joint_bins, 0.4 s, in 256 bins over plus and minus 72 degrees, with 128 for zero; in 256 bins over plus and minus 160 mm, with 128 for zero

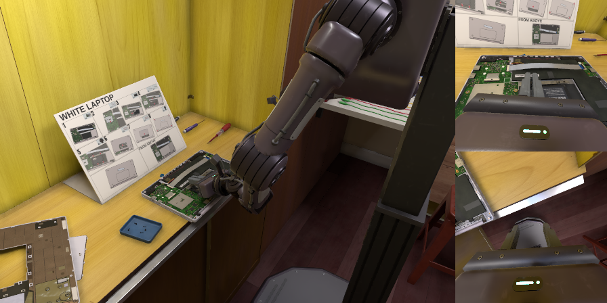R joints -18 25 -24 113 -31 -78 81, 324 -153 845, 16 -5 -99, -32 -95 0, 50. L joints 21 28 -94 66 53 -18 -121, 489 130 793, 92 -15 -37, -16 -99 0, 4. Torso joints 872. Base. Camera -65 881 1501, 42 -73 -54, -85 -52 5

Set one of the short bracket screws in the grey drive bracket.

128 128 128 128 128 128 128 117 128 126 128 125 128 129 129 14 128 128 128 128
